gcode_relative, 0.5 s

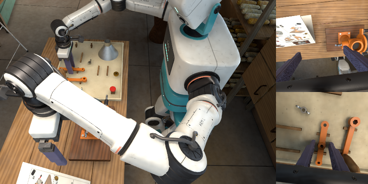R 606 -172 26, 0 0 -100, -1 100 0, 41. L 470 351 311, 0 0 -100, 4 -100 0, 128. Base. Camera 305 577 835, -6 -59 -80, -100 2 6

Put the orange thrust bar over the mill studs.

T1 G91 G1 X0.1 Y-0.1 Z5.9 A0.2 B0.1 C-0.7 S1.4
